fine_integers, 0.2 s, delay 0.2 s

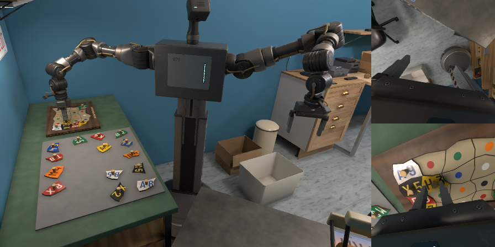R 119 -742 54, 0 0 -100, -87 -49 0, 30. L 360 522 257, 0 0 -100, 0 -100 0, 110. Base. Camera 1286 155 718, -88 -12 -46, -16 99 4
11935,-74212,5370,-27114,15823,4,2956,35953,52215,25667,31416,5,4,11000,0,0,0

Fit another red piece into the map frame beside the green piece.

17158,-71629,6762,-27529,15083,-41,2956,35967,52215,25669,31413,4,1,11000,0,-3,-2
